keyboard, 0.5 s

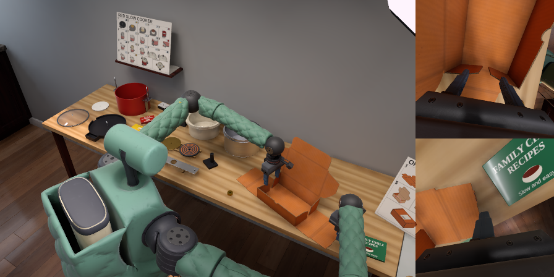R 533 1256 903, 0 100 0, 64 0 -77, 0. L 283 1201 1209, 2 100 1, -77 2 -64, 69. Base. Camera 1289, -1 62 79, 100 2 0

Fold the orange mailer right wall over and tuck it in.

R> a8 f18 w6 L> f2 x8
